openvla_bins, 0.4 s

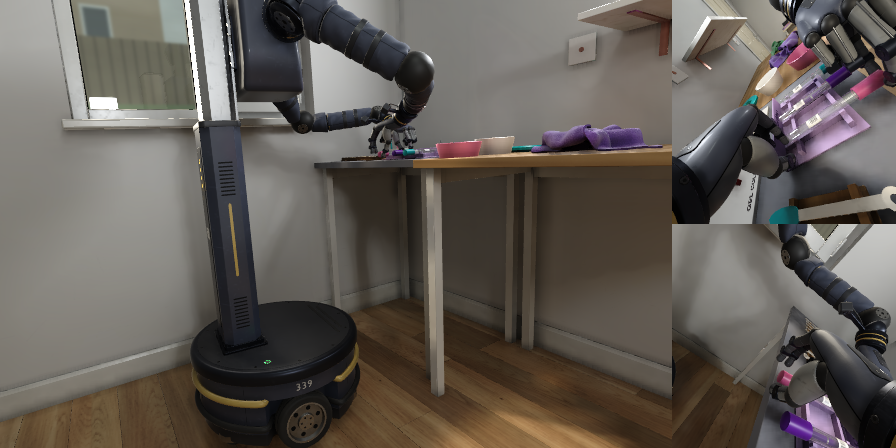R 152 -257 1384, -14 89 44, -56 -43 70, 34, tips 15 22 125, 24 71 125, 6 71 125, -10 40 65, -21 39 58. L 274 -279 1495, 28 96 -4, -56 20 80, 6, tips 15 -31 124, 15 -63 125, 7 -43 74, -10 -40 66, -21 -39 59. Base. Camera 807, -6 -98 -17

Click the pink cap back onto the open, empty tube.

114 125 131 158 137 110 90 128 128 128 128 128 128 128 128 128 128 129 128 127 128 129 129 128 128 130 141 130 17 128 128 128 128 128 128 128 128 128 128 128 128 128 128 128 128 128 128
